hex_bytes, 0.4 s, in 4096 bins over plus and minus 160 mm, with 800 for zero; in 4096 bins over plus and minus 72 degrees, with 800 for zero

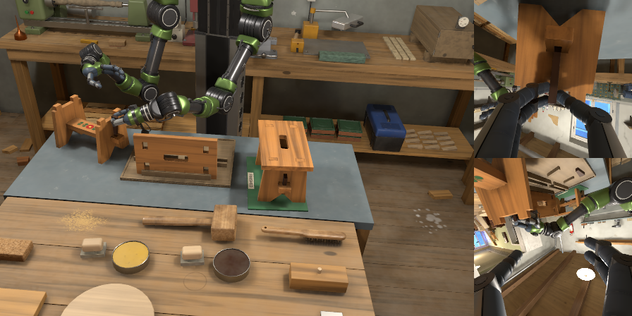R -479 759 1621, 77 10 -63, 64 -11 76, 96, tips 0 -57 145, 12 56 147, -12 57 147. L -423 833 1440, -79 40 46, -49 2 -87, 5, tips 0 12 143, 12 -11 146, -12 -11 146. Base. Camera 1882, 2 57 82, 100 -4 0

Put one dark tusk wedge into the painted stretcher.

8008008008008008003BA80080080080080080080080080085C80D835800800800FFF800800800800800800800800800800800800
